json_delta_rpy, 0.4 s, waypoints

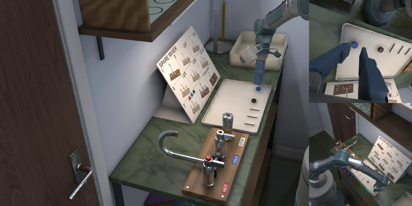R 576 -162 57, -13 22 -97, -49 83 26, 28. Base. Camera -363 1015 924, 70 -45 -55, -58 -81 -8

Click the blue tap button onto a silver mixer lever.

{"arm": {"position": {"x": -5.2, "y": -2.5, "z": -35.6}}, "base": {"forward": -0.1, "left": 0.0, "turn_left": 0.0}}
